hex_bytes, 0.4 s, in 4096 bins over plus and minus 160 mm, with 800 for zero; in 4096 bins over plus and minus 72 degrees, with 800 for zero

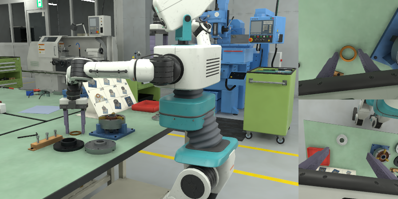R 54 84 1647, 0 100 0, -50 0 -86, 128. L -370 442 1424, 0 100 -1, 100 0 1, 67. Base. Camera 1256, 0 20 98, 100 0 0

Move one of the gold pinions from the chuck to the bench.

8008008008008008000008018017CC800800800701800800800
